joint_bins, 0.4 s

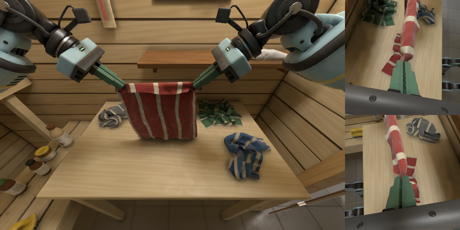R joints 125 39 -67 97 -68 75 -30, 529 -75 1107, 10 68 -73, 99 -1 12, 2. L joints 117 46 -55 96 -67 85 -38, 531 158 1106, 9 -67 -73, -99 1 -13, 2. Torso joints 358. Base. Head 0 42. Camera 215 0 1266, 74 0 -67, 0 -100 0

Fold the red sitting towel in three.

118 142 128 162 130 119 150 2 114 146 131 163 136 120 147 3 128 128 128 128 128 128
